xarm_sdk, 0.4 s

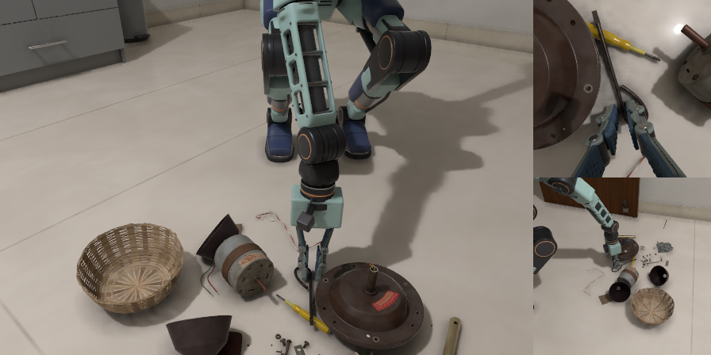R 524 -117 27, 8 -2 -100, -16 -99 0, 14. Camera 1139 -259 636, -85 7 -53, 8 100 0
arm.set_servo_cartesian([523.7, -117.3, 27.0, 179.8, -4.6, -9.2])
arm.set_gripper_position(89)

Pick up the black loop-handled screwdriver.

arm.set_servo_cartesian([523.6, -117.2, 19.4, 179.9, -5.1, -9.2])
